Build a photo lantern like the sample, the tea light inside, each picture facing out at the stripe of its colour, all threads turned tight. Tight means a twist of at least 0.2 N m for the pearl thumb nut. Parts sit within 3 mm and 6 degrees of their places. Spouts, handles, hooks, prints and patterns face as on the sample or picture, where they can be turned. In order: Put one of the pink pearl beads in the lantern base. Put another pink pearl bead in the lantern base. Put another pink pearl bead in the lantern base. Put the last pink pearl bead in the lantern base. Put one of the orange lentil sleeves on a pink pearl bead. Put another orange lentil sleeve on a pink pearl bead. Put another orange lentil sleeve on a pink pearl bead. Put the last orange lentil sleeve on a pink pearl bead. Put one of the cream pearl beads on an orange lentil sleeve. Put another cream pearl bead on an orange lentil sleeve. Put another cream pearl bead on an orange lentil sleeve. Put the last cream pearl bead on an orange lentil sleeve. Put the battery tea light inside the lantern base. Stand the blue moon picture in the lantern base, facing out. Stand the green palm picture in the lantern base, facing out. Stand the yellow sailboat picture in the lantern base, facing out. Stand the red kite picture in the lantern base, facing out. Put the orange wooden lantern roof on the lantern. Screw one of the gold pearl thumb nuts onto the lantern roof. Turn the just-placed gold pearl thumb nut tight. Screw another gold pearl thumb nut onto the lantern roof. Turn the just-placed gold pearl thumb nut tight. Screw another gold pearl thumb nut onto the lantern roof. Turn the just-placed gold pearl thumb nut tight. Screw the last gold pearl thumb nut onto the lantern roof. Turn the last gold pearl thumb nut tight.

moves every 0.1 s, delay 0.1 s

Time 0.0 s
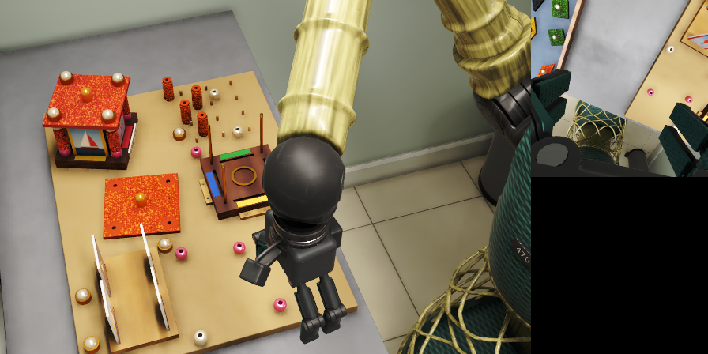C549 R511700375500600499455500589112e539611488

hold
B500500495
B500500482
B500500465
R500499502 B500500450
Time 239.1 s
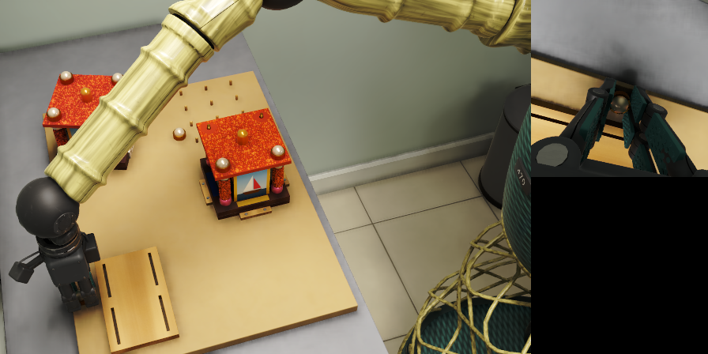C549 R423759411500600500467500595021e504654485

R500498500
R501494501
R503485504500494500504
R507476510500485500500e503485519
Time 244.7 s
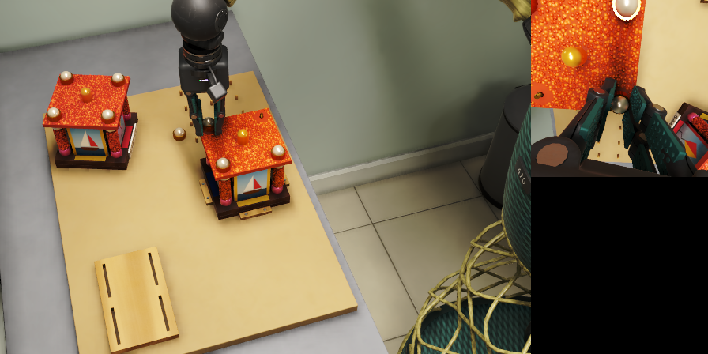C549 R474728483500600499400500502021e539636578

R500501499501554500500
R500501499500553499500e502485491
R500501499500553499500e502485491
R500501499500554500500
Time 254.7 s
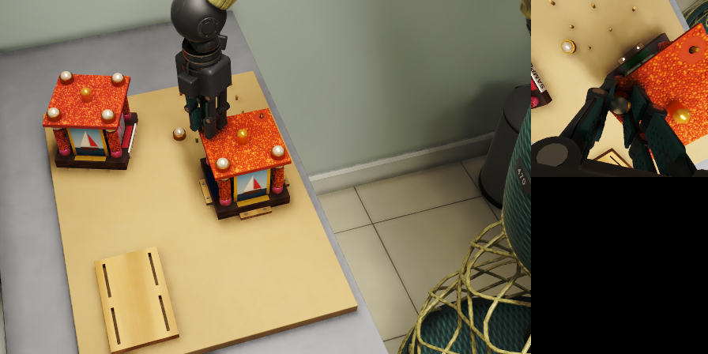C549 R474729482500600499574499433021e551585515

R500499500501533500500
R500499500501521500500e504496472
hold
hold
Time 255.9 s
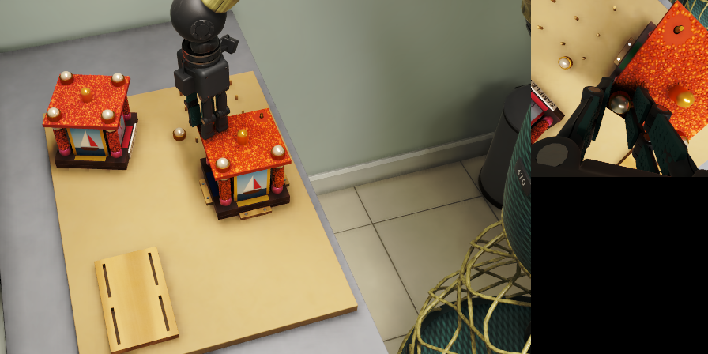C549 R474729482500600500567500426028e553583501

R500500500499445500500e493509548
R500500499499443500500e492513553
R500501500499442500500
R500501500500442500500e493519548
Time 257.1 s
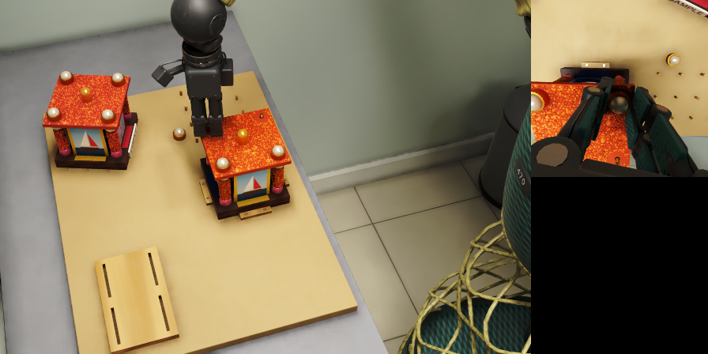C549 R474729483500600500486500599028e544607555

R500501500499444500500
R500501500500445500500e495523520
R501499499500446500500
R501500499500447500500e496521517
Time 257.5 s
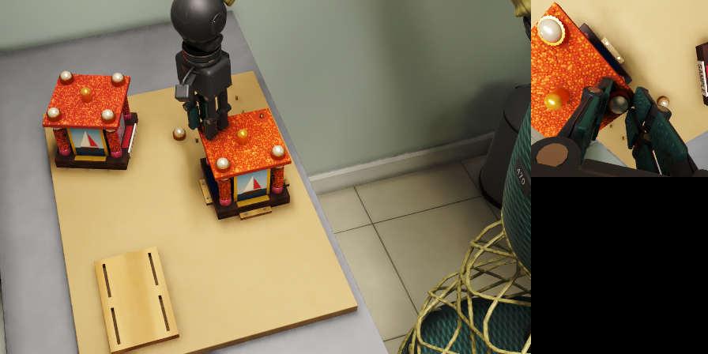C549 R474729483500600500417500555028e542617565

R500500500499447500500
R500500500499447500500e497520513
R500500499500447500500
R501500499500447501500e497517510
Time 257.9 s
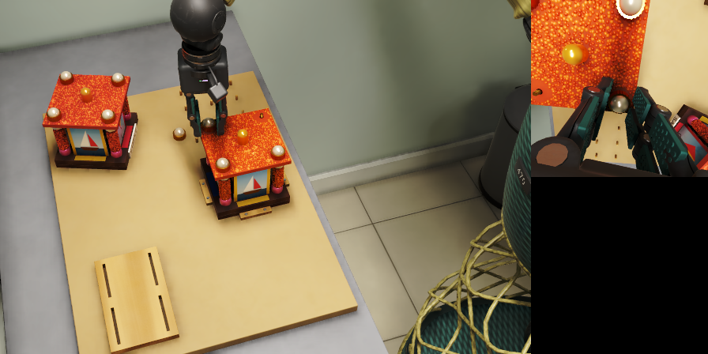C549 R474729483500600499402500479028e540626572

R500500499499447501500
R500500500500447500500e497517510
R500500500500446500500
R500500499500446500500e498515508
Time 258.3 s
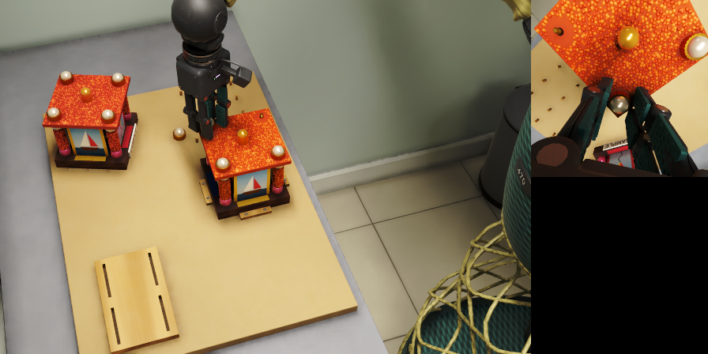C549 R474729483500600500446499416028e539633576

R501499499500447500500
R501499500500447500500e498513506
R500500499499449500500e497518508
R500501500499453500500e497520508
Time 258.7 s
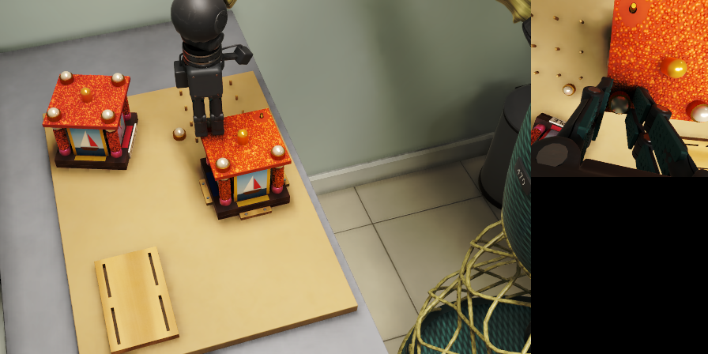C549 R474729483500600500524500403028e538639579

R500500500500456500500
R500500500500469500500
R500499499500487500500e499505502
hold
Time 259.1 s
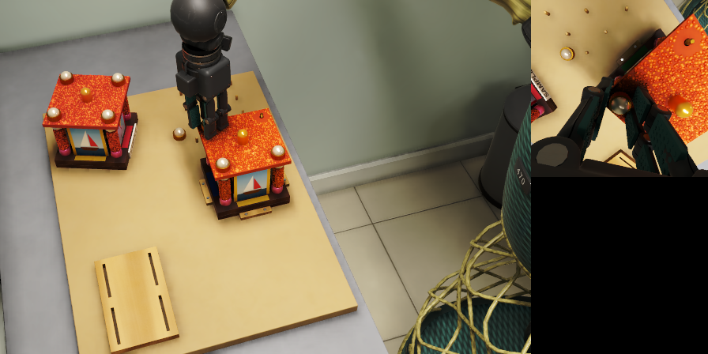C549 R474729483500600499575499434028e537645581

hold
R500500499500512500490
R501500499500525500500
R501499499500537500500e501493497
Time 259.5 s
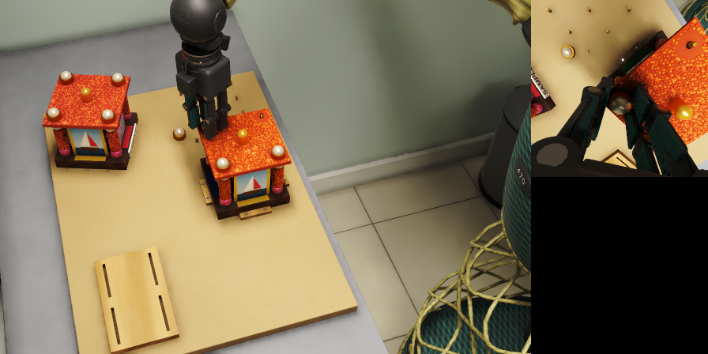C549 R474729483500600499572499431027e537645581

R500499500501546500494
R500499500501551500500e501489495
R500499500500553500500
R500499500500553500500e502489495
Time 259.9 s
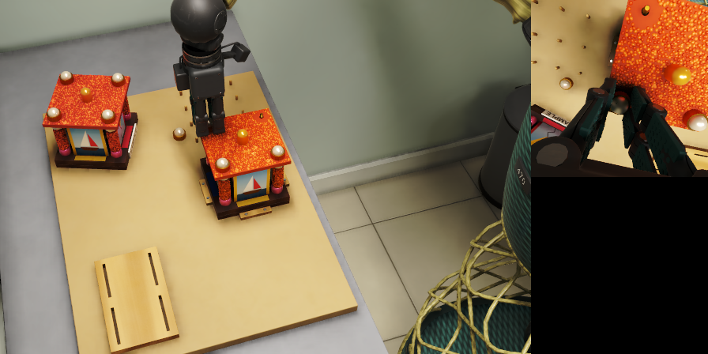C549 R474729483500600500516500401021e538641580

R500499500501553500500
R500499500501553500500e502487493
R500499499501554500500
R500499500501554500500e502485492
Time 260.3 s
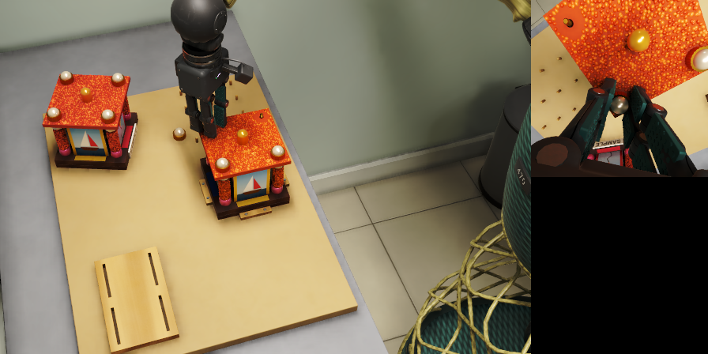C549 R474729483500600499441499419021e539636577

R500499500501553500500
R500499500500553500500e503484491
R500499500500554500500
R500500499501553499500e502483488
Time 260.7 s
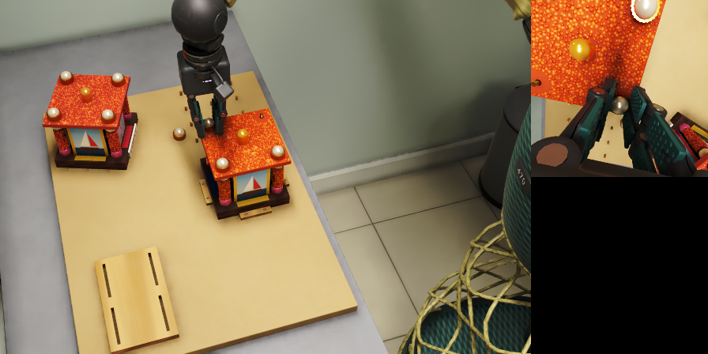C549 R474729483500600499401500486021e540629574

R500499499501553499500
R500499499501553500500e503481487
R500499500501554500500
R500499500500555500500e504479483
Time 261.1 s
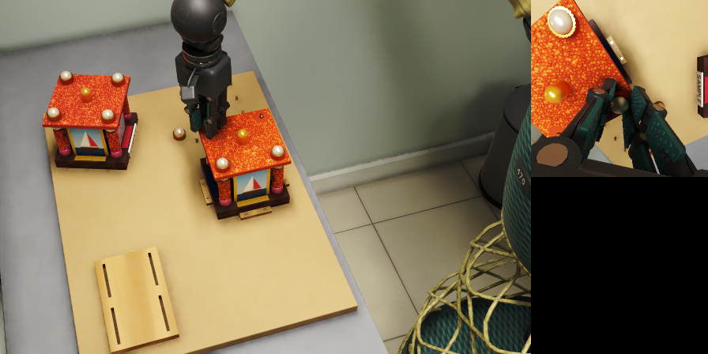C549 R474729483500600499421500561021e541621569

R500499500500556500500
R500499500501556500500e505477478
R500499499501556499500
R500499499501557499500e505474472
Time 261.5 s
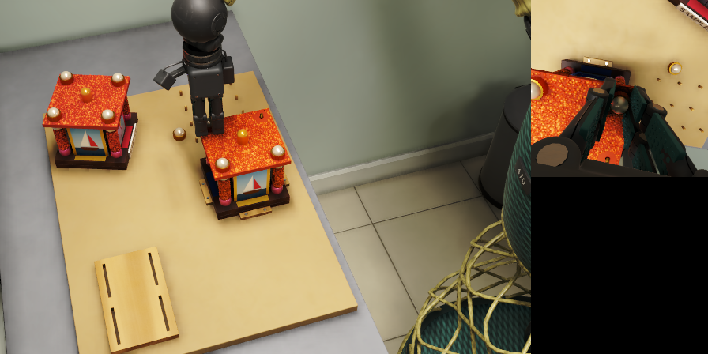C549 R474729483500600499492501600021e543612560

R500499499501558500500
R501499500501559500500e507473466
R501499500501559500500
R501499500501558500500e507474459
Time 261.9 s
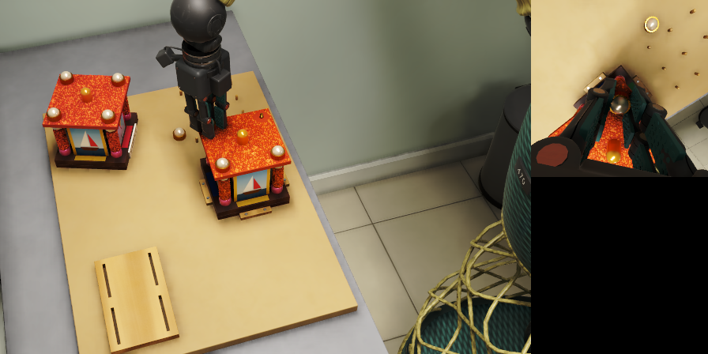C549 R474729482500600499571501570021e546601548

R500499500501558500500e507476456
R500499499501558499500e507478454
R500499500501559499500e507480451
R500499500502559500500e507482450
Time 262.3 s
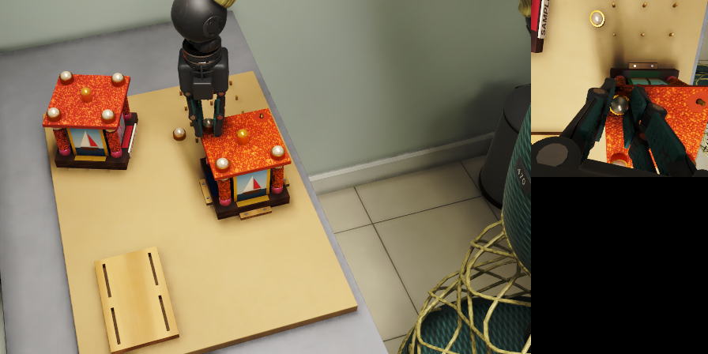C549 R474729482500600498600500491021e549591530

R500499500502555500500
R500499500501545500500
R500499500501538500500e505493466
R501499500501533500500e505495464
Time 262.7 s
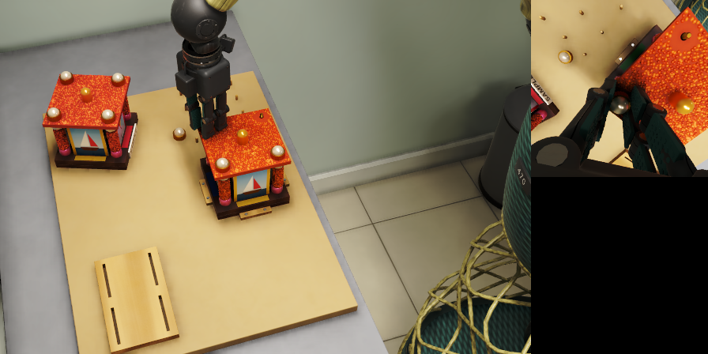C549 R474729482500600499563499422021e552584511

R500499500501521500500
Re502498484
hold
hold
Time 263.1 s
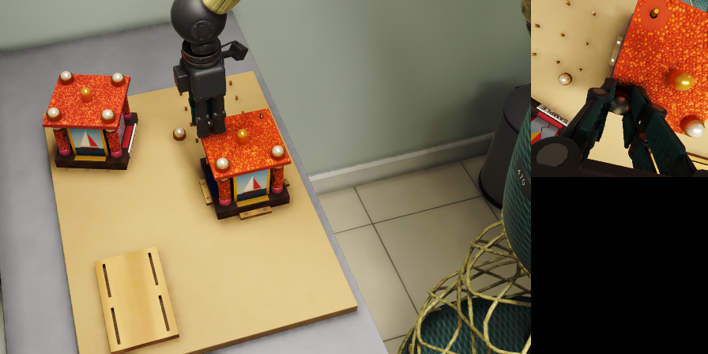C549 R474729482500600499535499406021e553583500

R500499500500488500510e501499498
R500499500500475500507e501499496
R501499500500465500500e500500505
R501500499500459500500
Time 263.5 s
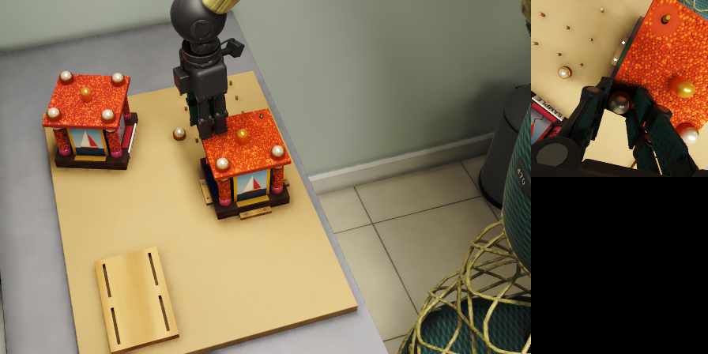C549 R474729482500600499551499414030e553583499

R500500500500453500500
R500501501499447500500e494509546
R500500500499443500500e493512552
R500500500500442500500e493515552
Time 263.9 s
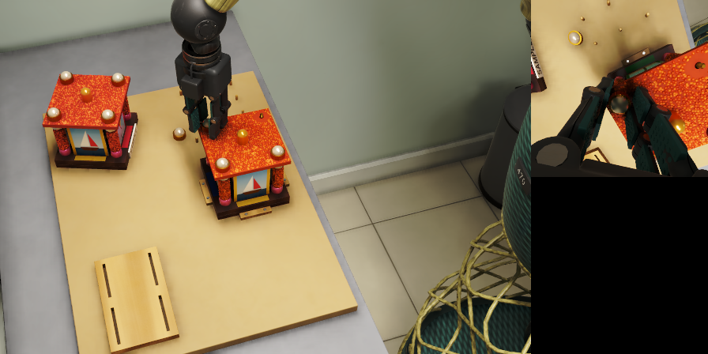C549 R474729482500600500594500467028e551585512

R500500500500442500500
R500500499499442500500
R500500499499442500500e493522546
R501500500500442500500
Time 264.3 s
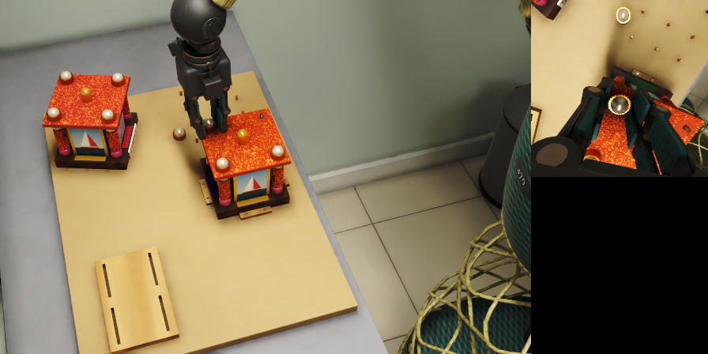C549 R474729482500600499586500551028e548592533

R500500500500442500500e493527542
R500500499499441500500
R501501500499442500500e493528535
R501500500500443500500
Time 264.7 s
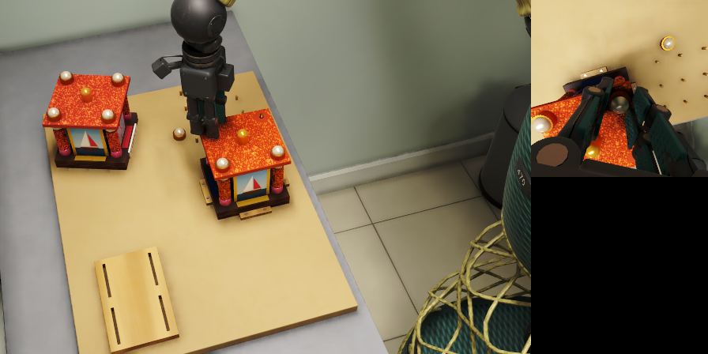C549 R474729482500600499516501599028e545603551

R500500499500444500500e494525527
R500500499500444500500
R500500500499445500500e495525523
R500500500499446500500
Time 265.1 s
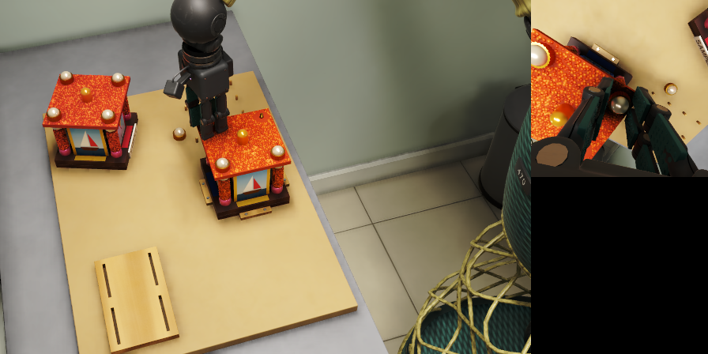C549 R474729482500600500436500577028e542614562

R500500500500446500500e496522517
R501500499500446501500
R501500499500447500500e497520515
R500500500500447500500
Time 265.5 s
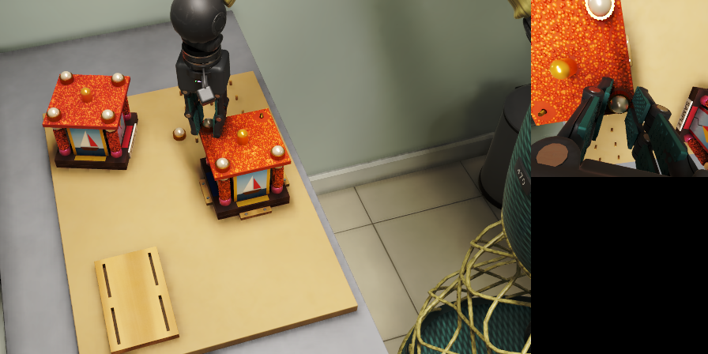C549 R474729483500600500400500507028e541623570

R500501499499447500500
R500500499499447500500e497517510
R501499499500447500500
R500500500500447500500e497516509
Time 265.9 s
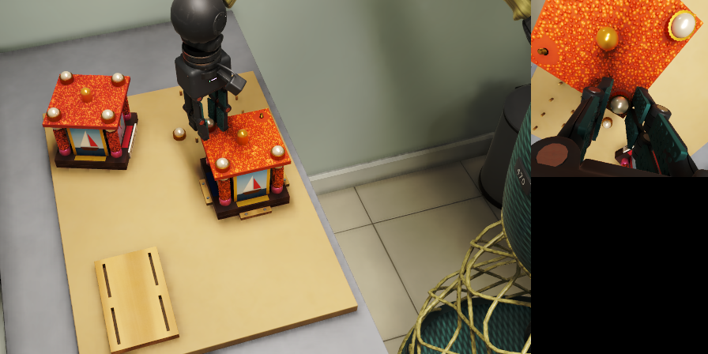C549 R474729483500600499425500433028e539631575

R500500500500446500500
R500500500499447500500e498515508
R500499499499447501500
R501500500500447500500e498514506
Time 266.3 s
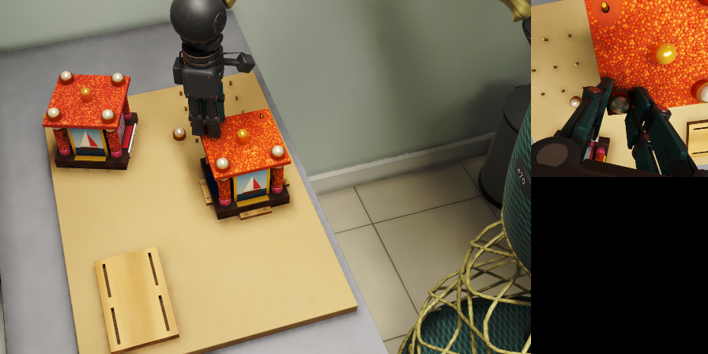C549 R474729483500600499496499400028e538637578

R501500499500451500500e497520508
R500500499500455500500
R500500500500463500500e499512506
R500499500500480500500
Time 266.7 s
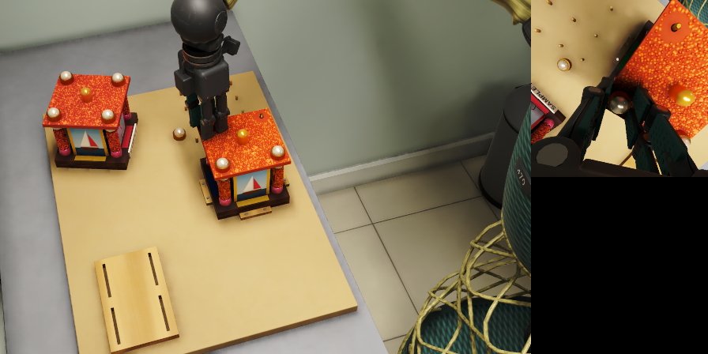C549 R474729483500600500564500423028e537644581

R500500499
hold
R501500499500500500500
R501500500500504500486
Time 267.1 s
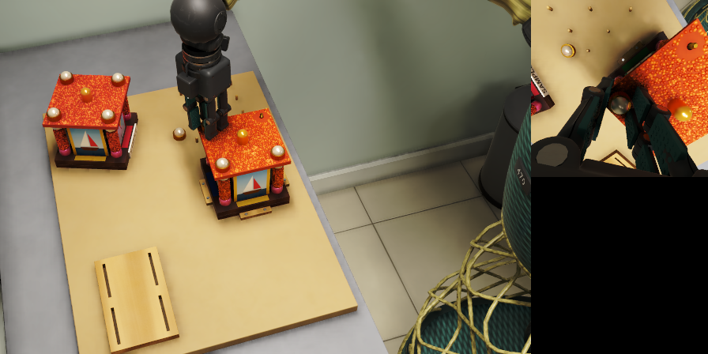C549 R474729483500600500577500436028e537646581

R500500500500514500500
R500499499500527500500
R500499500500541500500e502492498
R500499500500549500500
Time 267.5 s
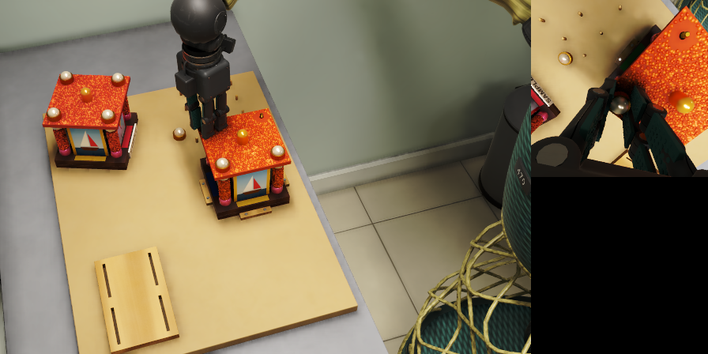C549 R474729483500600499562499421021e537644581

R500499500500552500500e502489496
R500499500501552500490
R500499500501553500500e501488494
R500499500501553500500
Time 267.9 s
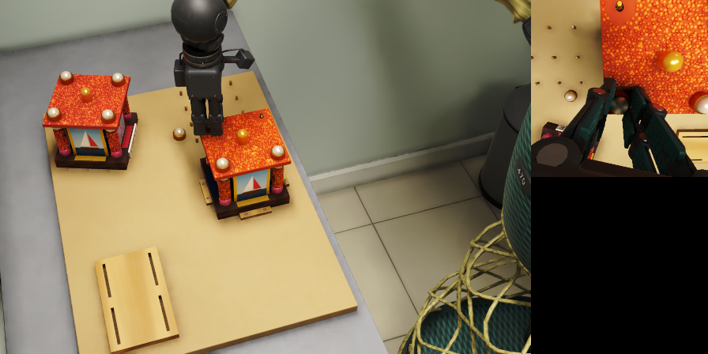C549 R474729483500600499491499400021e538639579

R500499500501552500500e502487493
R500499500501552499500
R500499500500552499500e502486492
R500499500501553500500
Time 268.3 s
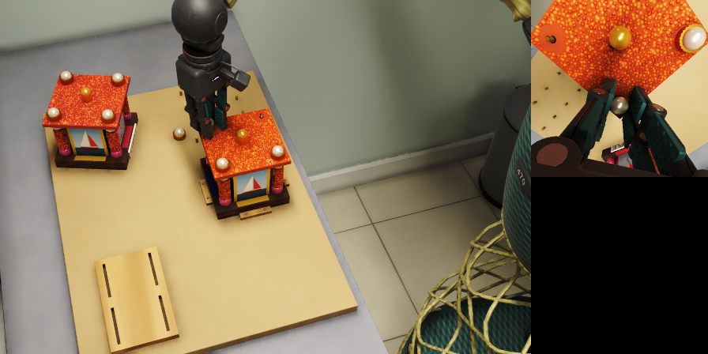C549 R474729483500600499423499436021e539634576

R500499500501553500500e502484490
R500499500501552499500
R500499500501553499500e502483488
R500499500501554500500
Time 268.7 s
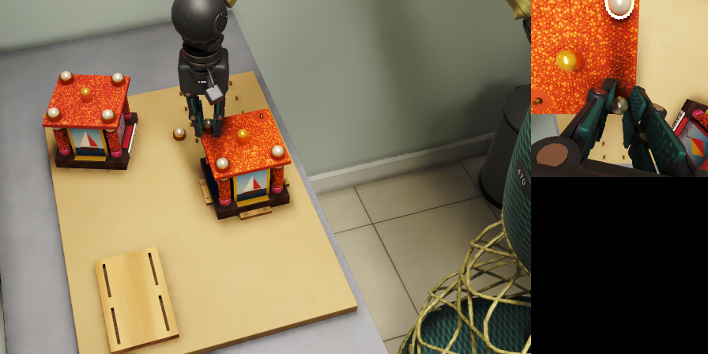C549 R474729483500600499400500509021e540627573

R500500500501554500500e503481486
R500500500501555500500
R500500500501555500500e504478482
R501500500501555499500
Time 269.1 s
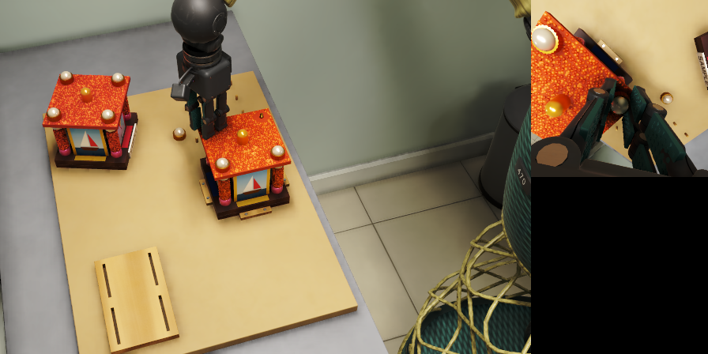C549 R474729483500600499438501578020e542619567

R501500500501555499500e504477478
R501500500501550500500
R501500500501544500500e504480479
R500500500501541499500
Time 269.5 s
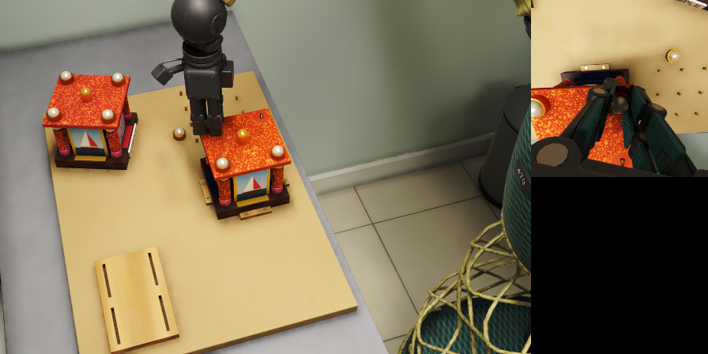C549 R474729482500600499513501599020e544609558

R500500500501540499500
R501500500501540500500e505482476
R501499500501540500500
R501499500501540500500
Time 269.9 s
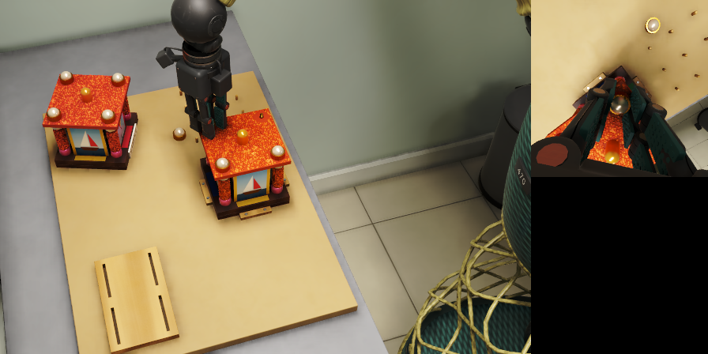C549 R474730482500600499567501574020e546601549

R500500500501540499500e504482471
R500499500501532499500
R500500500500485501500
hold
